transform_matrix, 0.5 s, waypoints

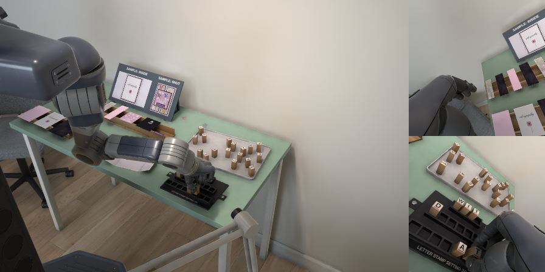R 262 -418 48, 0 0 -100, 95 -30 0, 4, tips 15 32 124, 16 58 125, 6 45 63, -10 42 56, -22 42 51. L 455 330 321, 0 0 -100, -100 0 0, 96, tips 15 12 123, 21 -106 124, 4 -106 125, -13 -107 122, -28 -104 102. Base. Camera -504 -684 801, 78 25 -57, 30 -95 0
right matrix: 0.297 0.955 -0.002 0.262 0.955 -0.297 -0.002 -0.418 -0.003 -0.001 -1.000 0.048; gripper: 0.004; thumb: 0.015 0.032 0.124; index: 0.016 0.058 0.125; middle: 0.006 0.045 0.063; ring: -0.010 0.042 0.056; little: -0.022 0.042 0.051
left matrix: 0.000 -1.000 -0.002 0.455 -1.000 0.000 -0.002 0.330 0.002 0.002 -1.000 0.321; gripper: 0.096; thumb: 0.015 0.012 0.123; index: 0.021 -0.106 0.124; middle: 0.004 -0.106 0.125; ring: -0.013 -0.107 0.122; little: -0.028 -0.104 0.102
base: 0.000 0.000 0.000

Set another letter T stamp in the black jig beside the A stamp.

right matrix: 0.296 0.955 -0.002 0.262 0.955 -0.296 -0.003 -0.418 -0.003 -0.001 -1.000 0.034; gripper: 0.000; thumb: 0.017 0.044 0.120; index: 0.018 0.047 0.122; middle: 0.006 0.045 0.062; ring: -0.010 0.043 0.055; little: -0.021 0.042 0.051
left matrix: 0.000 -1.000 -0.001 0.455 -1.000 0.000 -0.001 0.330 0.001 0.001 -1.000 0.321
